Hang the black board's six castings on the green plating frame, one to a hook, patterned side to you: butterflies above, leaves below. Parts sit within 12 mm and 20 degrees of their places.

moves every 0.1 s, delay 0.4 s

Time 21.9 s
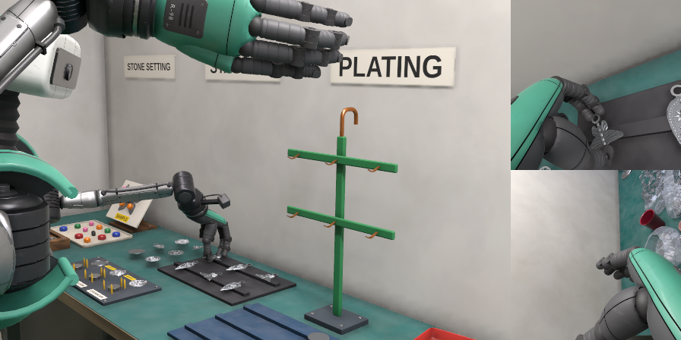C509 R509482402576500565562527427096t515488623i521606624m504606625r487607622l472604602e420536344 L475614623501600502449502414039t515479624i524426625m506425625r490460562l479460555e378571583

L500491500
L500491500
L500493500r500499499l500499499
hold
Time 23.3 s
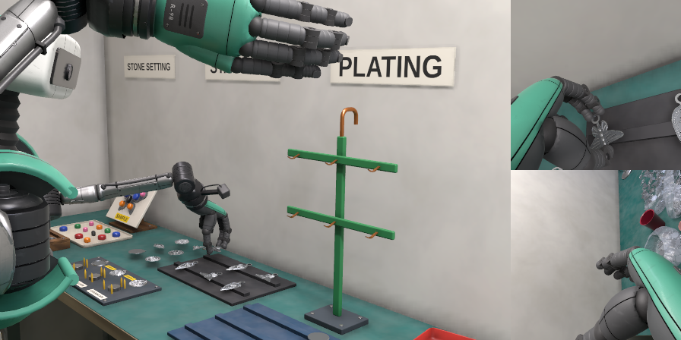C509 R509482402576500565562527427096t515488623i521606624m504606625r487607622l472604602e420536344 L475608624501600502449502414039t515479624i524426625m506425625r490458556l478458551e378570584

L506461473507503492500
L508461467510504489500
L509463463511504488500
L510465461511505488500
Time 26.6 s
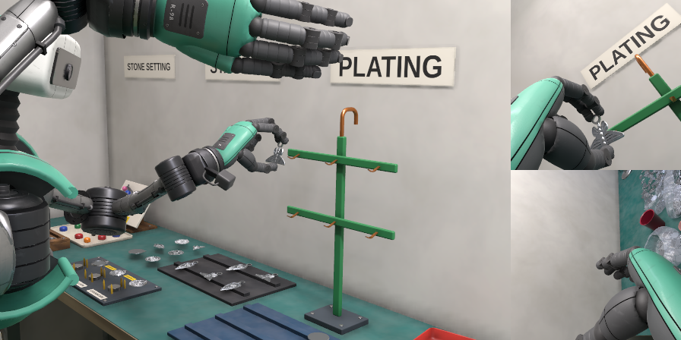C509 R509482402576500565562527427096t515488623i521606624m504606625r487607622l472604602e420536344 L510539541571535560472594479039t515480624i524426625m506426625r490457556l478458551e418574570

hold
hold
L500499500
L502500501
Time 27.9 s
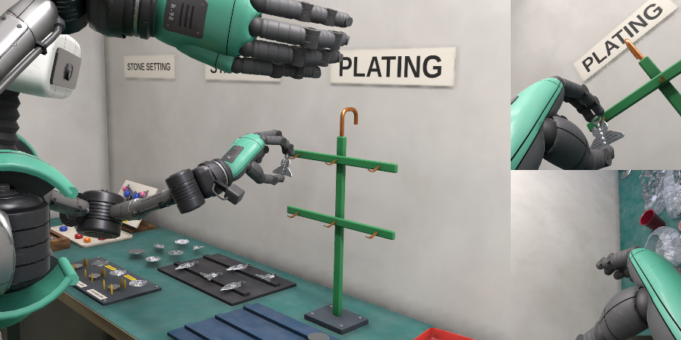C509 R509482402576500565562527427096t515488623i521606624m504606625r487607622l472604602e420536344 L514544545571534561472594480039t515480624i524426625m506426625r490457556l478458551e416574571

hold
hold
hold
Lt500494500i499503500m500502500
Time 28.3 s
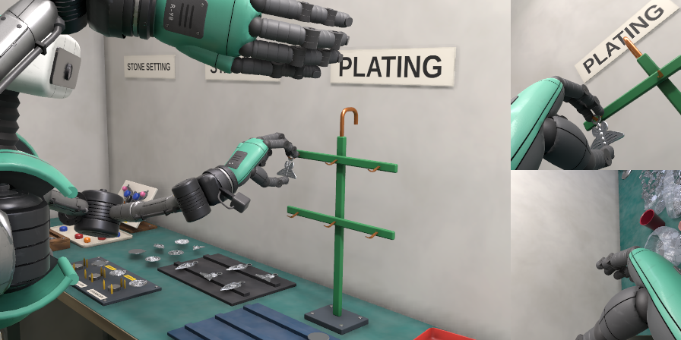C509 R509482402576500565562527427096t515488623i521606624m504606625r487607622l472604602e420536344 L516545546573530562475595483039t515480624i524426625m506426625r490457556l478458551e416575571

Lt501500500i500501500m500501500
Lt500501500i500499500m500499500
Lt500501500i500498500m500498500
Lt500501500i500497500m500497500
Lt500502500i500497500m500497500
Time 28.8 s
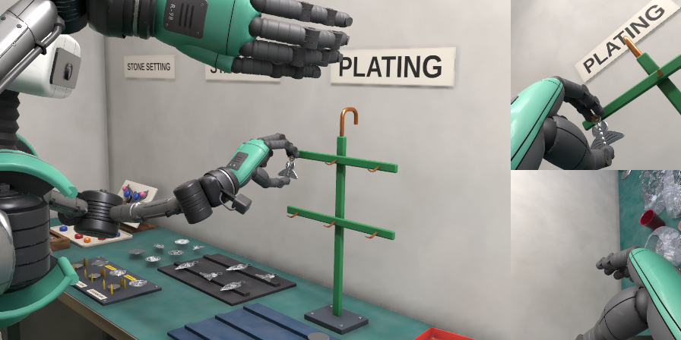C509 R509482402576500565562527427096t515488623i521606624m504606625r487607622l472604602e420536344 L516545547573529562476596483040t515480624i524426625m506426625r490457556l478458551e415575571

Lt500505500i500494500m500495500r500501504l500501502
Ll501502505
Lr500502507l500501504
Lt500502500
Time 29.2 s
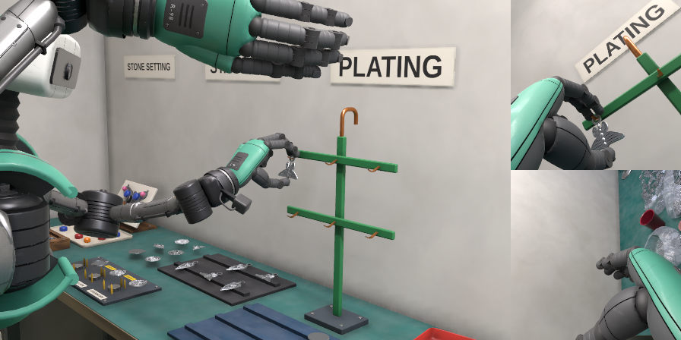C509 R509482402576500565562527427096t515488623i521606624m504606625r487607622l472604602e420536344 L516545547573529562476596483044t515483624i524424625m506423625r490457556l478458551e415575571

L498500498r500499503l500500502
L495499496r500500502
L491499492r500500502
L487498489l501500502
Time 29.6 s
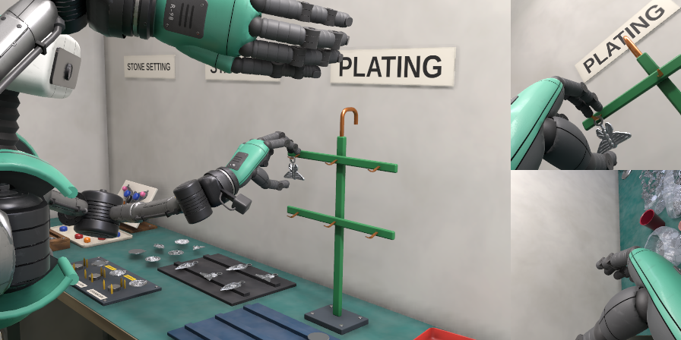C509 R509482402576500565562527427096t515488623i521606624m504606625r487607622l472604602e420536344 L516545547573529562476596483054t515487624i524418625m506419625r490459562l478460555e415575571

L481503492500500501500
L475510500498500504500r500501501e484502509
L473517511495500508500t500499500l500501501e475500514
L474522521492501512500e469498517
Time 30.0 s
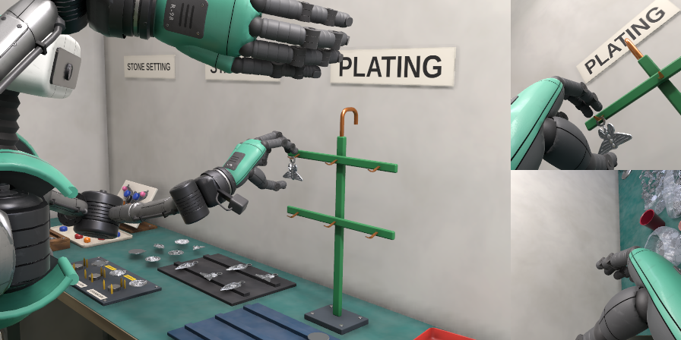C509 R509482402576500565562527427096t515488623i521606624m504606625r487607622l472604602e420536344 L514545545573529562476596483055t515488624i524418625m506418625r490459564l478460557e415576571

L477524527490501515500i500501500e466495518
L481524527489501516500e466492516
L483522526489501515500e468489514
L484522525489501515500e468487513
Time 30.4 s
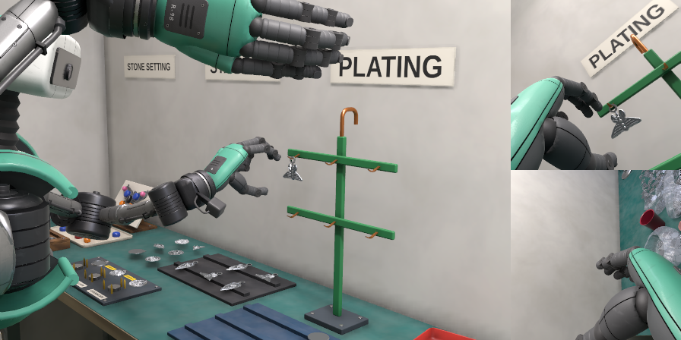C509 R509482402576500565562527427096t515488623i521606624m504606625r487607622l472604602e420536344 L503551546570538560468592479055t515488624i524418625m506418625r490460566l479461559e405576576

L485522525490502516500m500501500
L487521525490502516500
L487523525489502515500
L488523525489502515500
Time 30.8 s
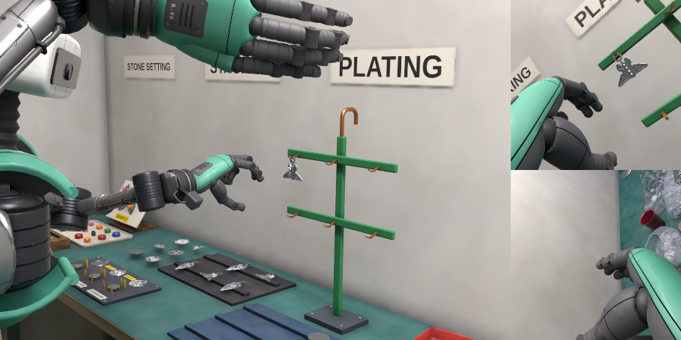C509 R509482402576500565562527427096t515488623i521606624m504606625r487607622l472604602e420536344 L494562557560562551448578466054t515488624i524419625m506418625r490460566l478461559e391572582

L488523525489502515500
L489524525489502515500
L489525525489502515500
L489526525488502515500
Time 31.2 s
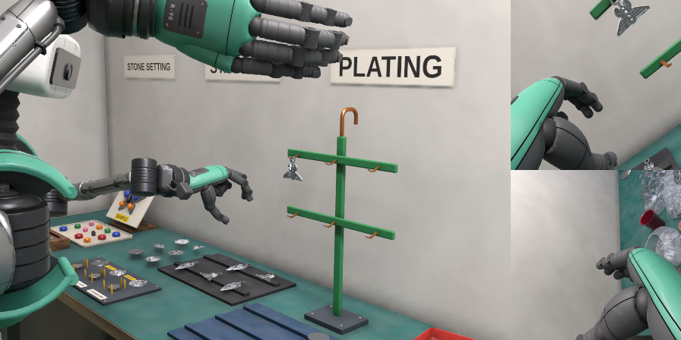C509 R509482402576500565562527427096t515488623i521606624m504606625r487607622l472604602e420536344 L489571566547579539433561457054t515487624i524419625m506419625r490460566l478461559e381567585

L489528525488502515500
L489531526488502514500
L490533524489502513500
L492532520491502511500
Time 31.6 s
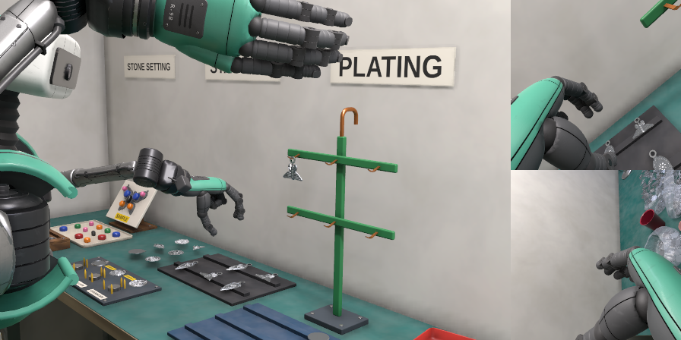C509 R509482402576500565562527427096t515488623i521606624m504606625r487607622l472604602e420536344 L482584577526594522420534451054t515487624i524419625m506419625r490460566l478461559e370559586

L495529514494501508500
L497525508
L498517504
hold
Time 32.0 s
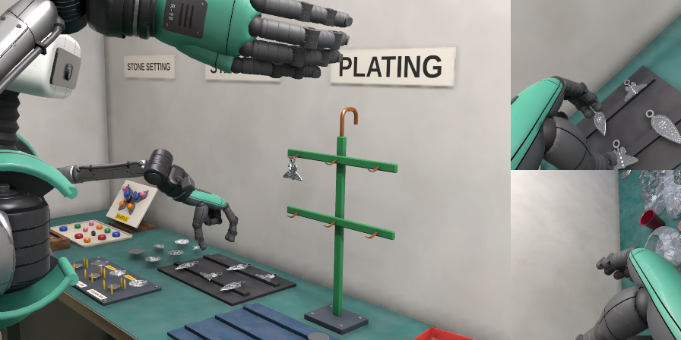C509 R509482402576500565562527427096t515488623i521606624m504606625r487607622l472604602e420536344 L477597587507600505414508450054t515487624i524419625m506419625r490460566l478461559e368559586

L499501500
hold
hold
L500506500
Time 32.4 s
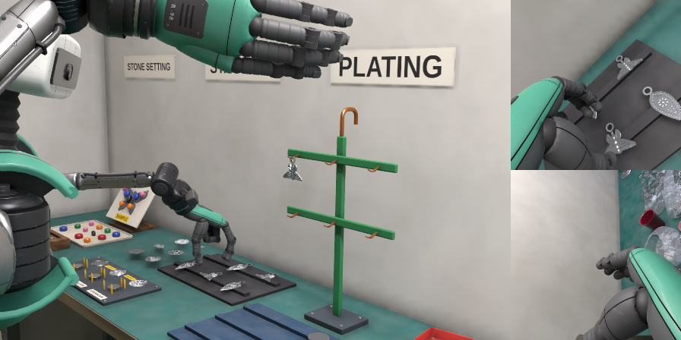C509 R509482402576500565562527427096t515488623i521606624m504606625r487607622l472604602e420536344 L475606590502600501413502450054t515487624i524419625m506419625r490460566l478461559e368560586

L499512500500501500500
L499516499e499500500
L500516500
L500513500
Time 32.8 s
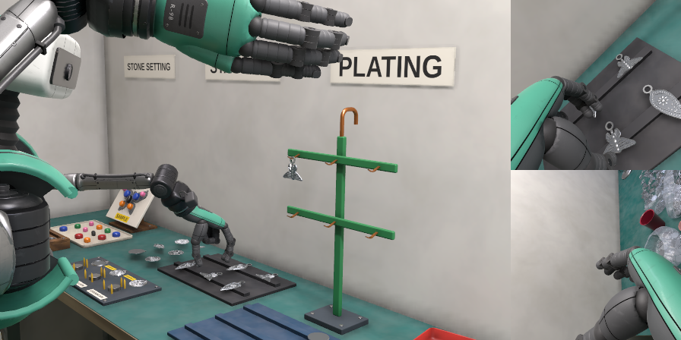C509 R509482402576500565562527427096t515488623i521606624m504606625r487607622l472604602e420536344 L475607590502600501414502450054t515487624i524419625m506419625r490460566l478461559e368560586

L500510500
L500505500
hold
Lt500499500
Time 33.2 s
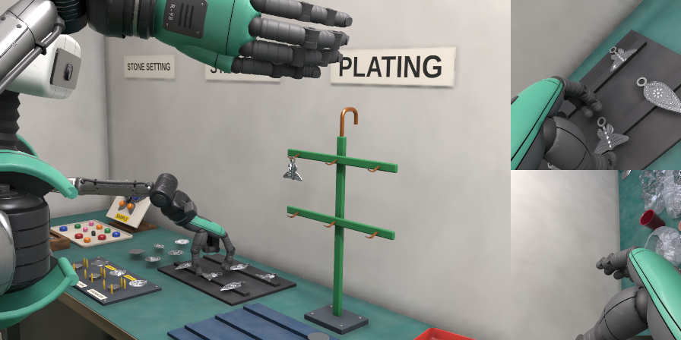C509 R509482402576500565562527427096t515488623i521606624m504606625r487607622l472604602e420536344 L475614590502600501413502451054t515487624i524419625m506419625r490460566l478461559e368561586

hold
hold
L500499500
L500498500t500497500i500503500m500502500
Lt500495500i500505500m500505500
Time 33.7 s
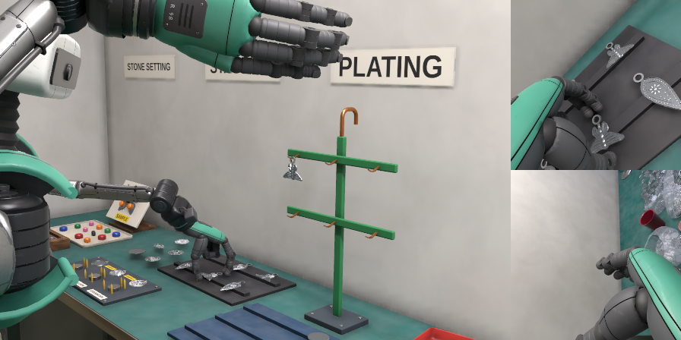C509 R509482402576500565562527427096t515488623i521606624m504606625r487607622l472604602e420536344 L475615590502600501413502451053t515487624i524419625m506419625r490460566l478461559e368561586

L500498500i500505500
Lt500496500i500505500m500505500
Lt500496500i500505500m500504500
Lt499500500m500504500
Lt500496500i500501500m500501500
Lt501491498i499502499m500502499r500500498l501499498
